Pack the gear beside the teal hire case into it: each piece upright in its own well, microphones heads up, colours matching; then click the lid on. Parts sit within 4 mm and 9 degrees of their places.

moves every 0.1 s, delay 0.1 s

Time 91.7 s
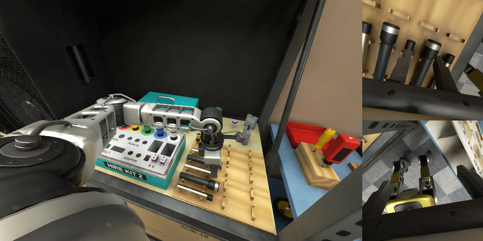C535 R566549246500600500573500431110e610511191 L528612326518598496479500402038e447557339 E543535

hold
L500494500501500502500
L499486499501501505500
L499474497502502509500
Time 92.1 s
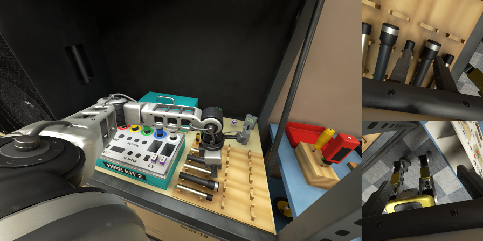C535 R566549246500600500573500431110e610511191 L528611326516599497479501402038e448557339 E543535

L500464496504502513500
L501456494505502516500
L500452491505503517500e541466505
L499450489505503518500e539452503
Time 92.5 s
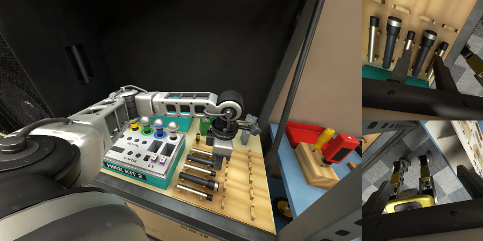C535 R566549246500600500573500431110e610511191 L528596324498600502476502403038e460551342 E543535

Re499499500 L497454487505503518500e537448498
L493475484505503518500e532461494
L488500482505502518500e527474492
L487525486504502518500e527485491
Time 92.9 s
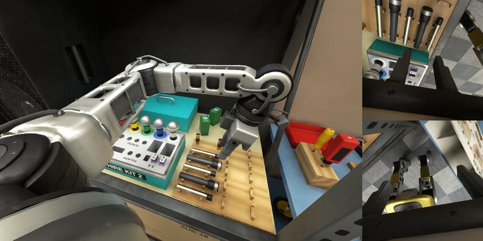C535 R566550246500600500573500431110e610511191 L526578318472595511471502404038e476531341 E543535

L489541491504503518500e530491489
L492548493505503517500e537497485
L495548493505502515500e541502481
L497546494503501510500e534509483
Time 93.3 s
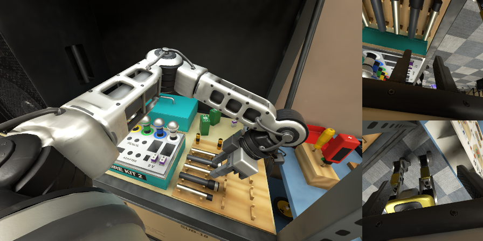C535 R566549246500600500573500431110e610511191 L521594313448583519467501406038e490526336 E543535

L499541494501501505500e520517490
L500530495e510516495
L500519497
L501509498
